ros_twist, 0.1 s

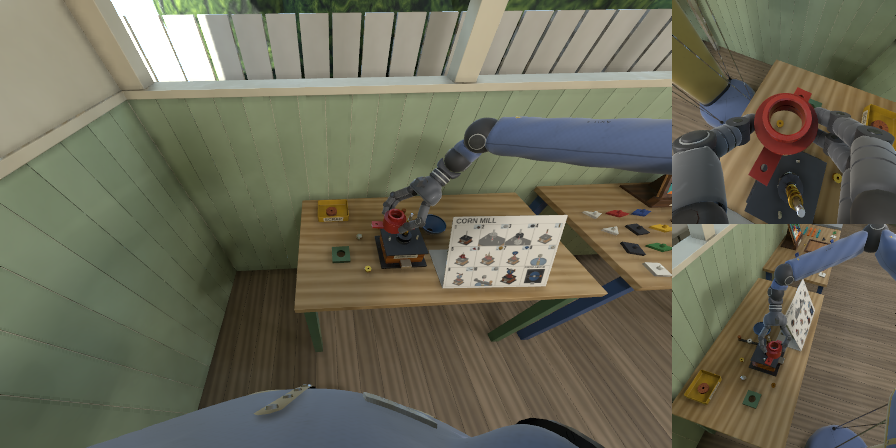R 696 -147 1043, -32 59 -74, 87 49 1, 67, tips 0 -44 176, 15 45 178, -15 46 178. Base. Camera 137 1 1613, 67 8 -74, 11 -99 -1

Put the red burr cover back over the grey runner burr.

twist: {linear: {x: 0.147, y: -0.144, z: 0.164}, angular: {x: 0.01, y: -0.01, z: 0.15}}
gripper: {position: 0.052}
thumb: {thumb_x: 0.000, thumb_y: 0.000, thumb_z: 0.000}
index: {index_x: 0.000, index_y: 0.000, index_z: 0.000}
middle: {middle_x: 0.000, middle_y: 0.000, middle_z: 0.000}
cmd_vel: {linear: {x: 0.000, y: 0.000}, angular: {z: 0.00}}
